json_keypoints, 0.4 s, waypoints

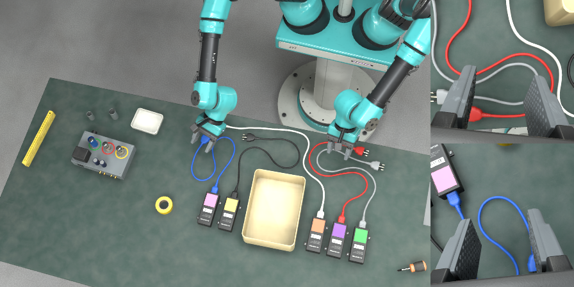R 739 -325 163, 65 -25 -72, -27 -96 9, 50. L 639 133 172, 50 2 -86, -18 -98 -12, 50. Camera 1394 164 2053, -33 -22 -92, -32 94 -11
{"right": {"points": [660.6, -295.1, 249.0, 747.9, -291.6, 159.7, 729.4, -358.4, 166.2]}, "left": {"points": [579.2, 131.5, 276.3, 633.0, 98.9, 168.2, 645.8, 167.7, 176.8]}}

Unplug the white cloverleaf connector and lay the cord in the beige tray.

{"right": {"points": [770.3, -280.6, 243.3, 823.2, -264.0, 131.3, 818.8, -332.8, 140.7]}, "left": {"points": [730.8, 133.1, 234.7, 776.4, 106.5, 121.3, 775.3, 176.8, 126.3]}}
